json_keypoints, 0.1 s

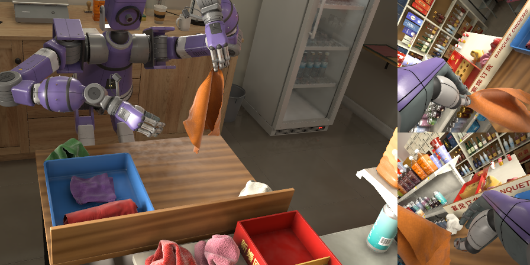R 538 36 227, -1 92 -38, 100 1 0, 28, tips 15 25 124, 21 68 126, 4 68 125, -13 68 122. L 540 214 427, 10 29 -95, -96 26 -2, 0, tips 15 -43 125, 21 -54 126, 4 -47 125, -12 -47 121. Base. Camera 1634 -404 927, -75 41 -52, 39 91 16
{"right": {"points": [539.8, -75.3, 272.8, 514.5, 35.3, 227.0, 562.4, 35.9, 227.1], "thumb": [14.7, 25.3, 124.3], "index": [20.6, 68.3, 125.6], "middle": [4.0, 68.2, 125.4], "ring": [-12.8, 68.2, 121.9]}, "left": {"points": [527.8, 178.8, 540.9, 530.4, 216.2, 426.5, 549.7, 210.9, 427.0], "thumb": [15.4, -43.1, 124.8], "index": [21.2, -53.7, 126.4], "middle": [3.8, -46.8, 125.0], "ring": [-12.3, -47.3, 121.1]}, "base": [0.0, 0.0, 0.000]}

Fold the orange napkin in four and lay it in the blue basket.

{"right": {"points": [546.0, -74.0, 269.0, 526.3, 37.8, 223.1, 574.4, 35.9, 223.2], "thumb": [14.7, 24.7, 124.2], "index": [20.6, 68.2, 125.6], "middle": [3.9, 68.8, 125.3], "ring": [-12.8, 68.3, 122.1]}, "left": {"points": [542.5, 176.1, 537.3, 545.2, 215.3, 423.5, 564.8, 211.9, 424.5], "thumb": [17.3, -61.5, 117.4], "index": [19.9, -40.1, 121.1], "middle": [4.5, -42.0, 122.5], "ring": [-12.3, -47.2, 121.1]}, "base": [0.0, 0.1, 0.000]}
